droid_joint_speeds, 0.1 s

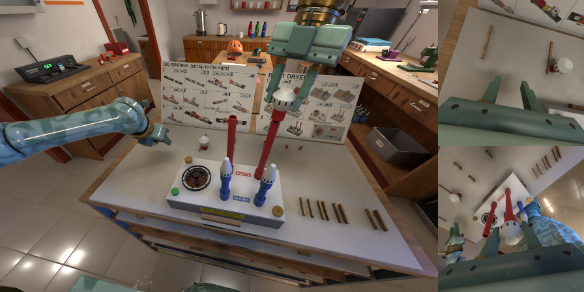R joints 130 20 -98 77 -89 124 -132, 455 -67 351, -22 13 -97, -51 -86 0, 44. L joints 84 65 -81 115 83 -83 78, 536 307 108, 50 0 -87, -1 -100 0, 42. Torso joints 314. Base. Camera 157 14 493, 71 12 -70, 17 -98 0

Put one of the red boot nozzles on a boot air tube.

[-0.05, 0.02, 0.01, 0.07, 0.00, -0.07, 0.07, 0.69, 0.00, 0.00, 0.00, 0.00, 0.00, 0.00, 0.00, 0.62, 0.000, 0.000, 0.000, 0.00]
